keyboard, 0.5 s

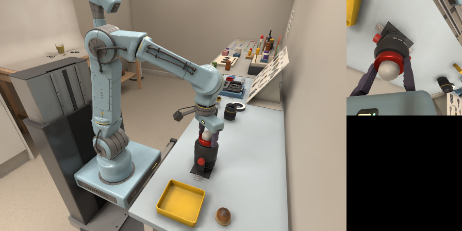R 103 405 534, 0 100 0, -46 0 89, 58. Camera 538, 0 53 85, 100 0 0

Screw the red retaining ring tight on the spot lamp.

> d25 s1 e52 x9
